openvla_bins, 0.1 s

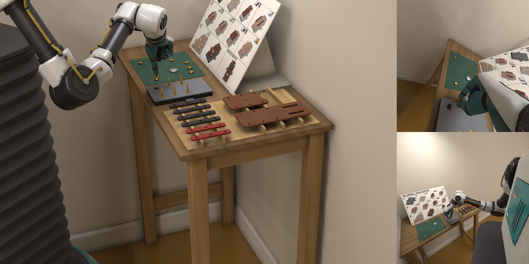R -127 -190 1915, 5 87 50, 5 -50 86, 0, tips 15 38 124, 17 54 126, 7 44 71, -10 41 63, -21 39 57. Base. Camera 851, -4 -87 -50

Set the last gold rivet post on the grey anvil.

127 133 129 128 127 128 0 128 128 128 128 128 128 128 128 128 128 128 128 128 128 128 128 128 128
